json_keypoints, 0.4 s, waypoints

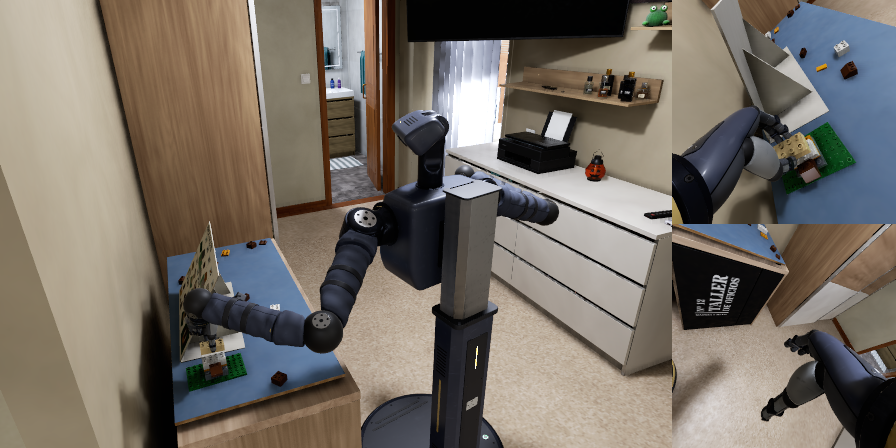R 388 -333 934, 0 0 -100, 86 50 0, 96, tips 15 -12 123, 21 106 124, 4 106 125, -13 107 122, -28 104 102. L 193 648 881, 0 0 -100, -99 15 0, 25, tips 15 -26 124, 24 -65 125, 5 -66 125, -10 -42 56, -22 -42 51. Base. Camera -899 850 1681, 80 -45 -40, -51 -86 -5
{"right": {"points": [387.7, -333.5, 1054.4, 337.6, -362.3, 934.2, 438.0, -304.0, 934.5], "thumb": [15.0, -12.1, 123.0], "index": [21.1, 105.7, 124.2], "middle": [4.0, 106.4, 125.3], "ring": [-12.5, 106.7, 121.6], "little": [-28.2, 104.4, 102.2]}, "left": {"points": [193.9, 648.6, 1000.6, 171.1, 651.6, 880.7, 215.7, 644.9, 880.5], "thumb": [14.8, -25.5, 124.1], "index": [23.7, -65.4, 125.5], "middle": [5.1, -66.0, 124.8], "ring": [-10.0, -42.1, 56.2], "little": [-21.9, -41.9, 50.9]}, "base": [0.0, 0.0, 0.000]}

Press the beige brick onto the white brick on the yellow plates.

{"right": {"points": [387.6, -333.6, 1054.4, 337.5, -362.3, 934.3, 437.8, -304.1, 934.5], "thumb": [14.9, -12.0, 123.1], "index": [21.1, 105.6, 124.2], "middle": [3.9, 106.3, 125.3], "ring": [-12.6, 106.7, 121.6]}, "left": {"points": [193.6, 649.1, 980.5, 178.6, 650.9, 860.5, 208.5, 646.3, 860.5], "thumb": [19.3, -64.7, 106.7], "index": [20.7, -42.4, 116.5], "middle": [4.9, -49.0, 116.8], "ring": [-10.1, -42.7, 55.6], "little": [-21.6, -42.0, 50.8]}, "base": [0.1, 0.0, 0.000]}
